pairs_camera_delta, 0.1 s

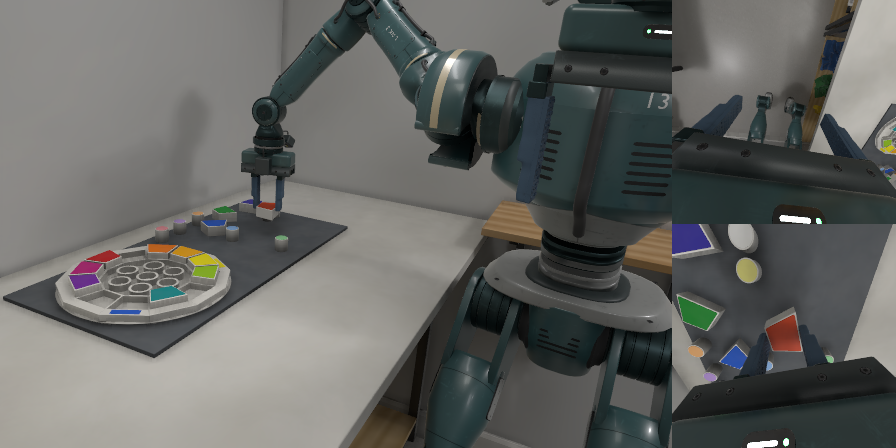R -155 -45 1202, -6 95 32, 98 12 -18, 41. L 192 -15 358, -7 94 32, -85 -23 48, 110. Base. Camera 1215, 7 -94 -32

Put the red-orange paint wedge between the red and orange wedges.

R: position x=-28 y=+2 z=-30 rotation rx=+1.9 ry=-16.1 rz=-4.9 grip=-9 | L: position x=+0 y=+0 z=+0 | base forward=+0 left=+0 turn_left=+0.0
